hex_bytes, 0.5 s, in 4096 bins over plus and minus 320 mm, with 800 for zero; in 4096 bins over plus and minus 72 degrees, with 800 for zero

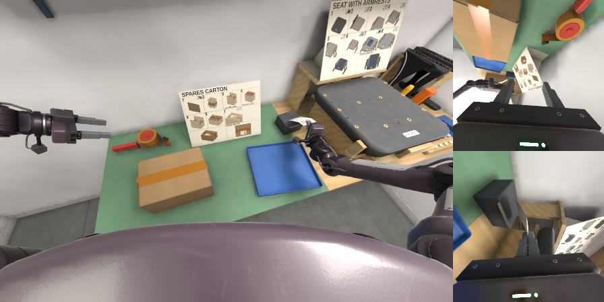R 415 569 528, 15 23 96, -10 -96 24, 0. L -429 404 350, 63 64 44, -57 0 82, 60. Base. Head 0 57. Camera 1488, 0 84 54, 100 0 0

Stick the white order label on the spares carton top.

9499665767EE924771FFF7FF800801800800800748800800800800800
